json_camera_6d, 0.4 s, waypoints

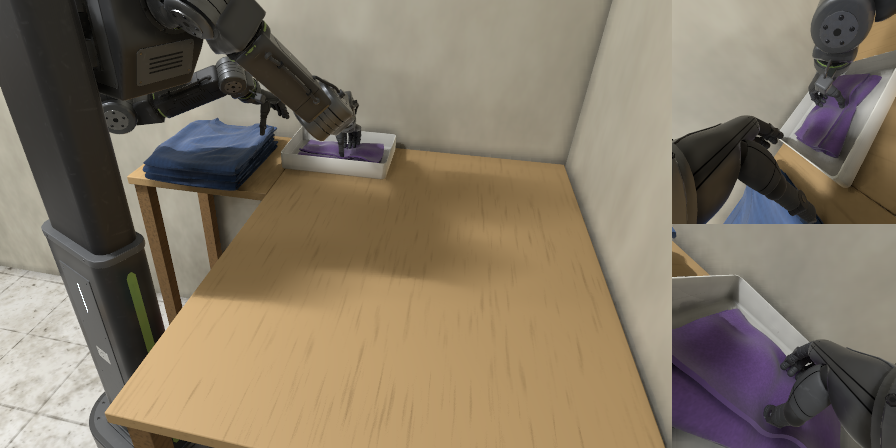R 24 -218 1429, 1 81 58, 24 -57 79, 50, tips 12 11 104, 18 74 105, 3 73 105, -11 73 102, -23 73 92. L -169 -276 1330, 10 75 65, -58 58 -58, 81, tips 13 11 103, 17 -89 104, 3 -90 105, -11 -90 102, -24 -88 86. Base. Camera 612, 0 -84 -54
{"right": {"position": [0.024, -0.218, 1.429], "rotation": [-0.970, -0.132, 0.203, 0.241, -0.567, 0.788], "gripper": 0.050, "thumb": [0.012, 0.011, 0.104], "index": [0.018, 0.074, 0.105], "middle": [0.003, 0.073, 0.105], "ring": [-0.011, 0.073, 0.102], "little": [-0.023, 0.073, 0.092]}, "left": {"position": [-0.169, -0.276, 1.330], "rotation": [0.811, 0.319, -0.491, -0.577, 0.575, -0.579], "gripper": 0.081, "thumb": [0.013, 0.011, 0.103], "index": [0.017, -0.089, 0.104], "middle": [0.003, -0.090, 0.105], "ring": [-0.011, -0.090, 0.102], "little": [-0.024, -0.088, 0.086]}, "base": [0.000, 0.000, 0.000]}

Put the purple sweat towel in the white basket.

{"right": {"position": [0.023, -0.213, 1.429], "rotation": [-0.970, -0.132, 0.203, 0.241, -0.562, 0.791], "gripper": 0.081, "thumb": [0.014, -0.012, 0.102], "index": [0.018, 0.082, 0.105], "middle": [0.003, 0.083, 0.105], "ring": [-0.011, 0.080, 0.102], "little": [-0.023, 0.078, 0.091]}, "left": {"position": [-0.169, -0.276, 1.330], "rotation": [0.811, 0.319, -0.491, -0.577, 0.575, -0.580], "gripper": 0.080, "thumb": [0.012, 0.010, 0.103], "index": [0.017, -0.089, 0.104], "middle": [0.003, -0.090, 0.105], "ring": [-0.011, -0.090, 0.102], "little": [-0.024, -0.088, 0.086]}, "base": [0.000, 0.000, 0.000]}
